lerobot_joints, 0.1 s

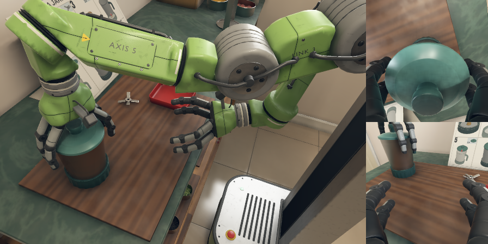R joints -73 -21 68 16 72 57 7, 409 222 86, 90 35 -26, 37 -93 0, 118, tips 18 -67 146, 18 67 146, -18 67 146, -18 -67 146. L joints 22 21 33 49 47 -129 -89, 570 392 124, 0 0 -100, 41 91 0, 116, tips 18 66 147, 18 -66 147, -18 -66 147, -18 66 147. Torso joints 841. Base. Camera 262 664 568, 20 -67 -71, -93 -35 7
{"right_j1.pos": -72.8, "right_j2.pos": -20.7, "right_j3.pos": 67.9, "right_j4.pos": 15.9, "right_j5.pos": 71.8, "right_j6.pos": 57.2, "right_j7.pos": 7.1, "right_grip.pos": 93, "right_thumb_x.pos": 18.4, "right_thumb_y.pos": -66.9, "right_thumb_z.pos": 146.5, "right_index_x.pos": 18.4, "right_index_y.pos": 66.9, "right_index_z.pos": 146.4, "right_middle_x.pos": -18.4, "right_middle_y.pos": 66.9, "right_middle_z.pos": 146.4, "right_ring_x.pos": -18.4, "right_ring_y.pos": -66.7, "right_ring_z.pos": 146.4, "left_j1.pos": 21.6, "left_j2.pos": 21.4, "left_j3.pos": 32.9, "left_j4.pos": 48.8, "left_j5.pos": 46.6, "left_j6.pos": -129.3, "left_j7.pos": -89.2, "left_grip.pos": 92, "left_thumb_x.pos": 18.4, "left_thumb_y.pos": 66.0, "left_thumb_z.pos": 146.9, "left_index_x.pos": 18.4, "left_index_y.pos": -65.9, "left_index_z.pos": 147.0, "left_middle_x.pos": -18.4, "left_middle_y.pos": -65.9, "left_middle_z.pos": 147.0, "left_ring_x.pos": -18.4, "left_ring_y.pos": 65.9, "left_ring_z.pos": 147.0, "t1.pos": 841.4, "forward.pos": 0.0, "left.pos": 0.0, "turn_left.pos": 0.0}

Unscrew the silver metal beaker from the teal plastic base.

{"right_j1.pos": -72.8, "right_j2.pos": -20.7, "right_j3.pos": 67.9, "right_j4.pos": 15.9, "right_j5.pos": 71.8, "right_j6.pos": 57.2, "right_j7.pos": 7.1, "right_grip.pos": 93, "right_thumb_x.pos": 18.4, "right_thumb_y.pos": -66.7, "right_thumb_z.pos": 146.6, "right_index_x.pos": 18.4, "right_index_y.pos": 67.1, "right_index_z.pos": 146.3, "right_middle_x.pos": -18.4, "right_middle_y.pos": 67.1, "right_middle_z.pos": 146.3, "right_ring_x.pos": -18.4, "right_ring_y.pos": -66.9, "right_ring_z.pos": 146.3, "left_j1.pos": 21.6, "left_j2.pos": 21.4, "left_j3.pos": 32.9, "left_j4.pos": 48.8, "left_j5.pos": 46.5, "left_j6.pos": -129.3, "left_j7.pos": -89.2, "left_grip.pos": 80, "left_thumb_x.pos": 18.4, "left_thumb_y.pos": 58.2, "left_thumb_z.pos": 146.9, "left_index_x.pos": 18.4, "left_index_y.pos": -55.1, "left_index_z.pos": 147.0, "left_middle_x.pos": -18.4, "left_middle_y.pos": -55.1, "left_middle_z.pos": 147.0, "left_ring_x.pos": -18.4, "left_ring_y.pos": 55.1, "left_ring_z.pos": 147.0, "t1.pos": 841.4, "forward.pos": 0.1, "left.pos": 0.1, "turn_left.pos": 0.0}
